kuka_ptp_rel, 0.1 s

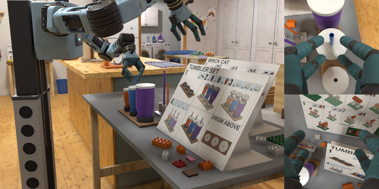R joints 84 51 -61 99 -98 78 -79, 585 -172 377, 49 35 -80, 58 -82 0, 84, tips 19 -50 131, 19 51 131, -19 50 131, -19 -50 131. L joints 38 44 -56 132 -118 66 -96, 366 -6 189, 15 -64 -75, -98 -22 -1, 24, tips 19 20 131, 19 -20 131, -19 -19 131, -19 19 131. Torso joints 730. Base. Camera 323 -1316 386, 6 98 -21, 100 -6 -1

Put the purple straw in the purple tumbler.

R: GRIP(84.7)
L: PTP_REL {A1 0.62, A2 1.12, A3 1.55, A4 1.08, A5 1.61, A6 0.56, A7 0.93}
L: GRIP(23.9)
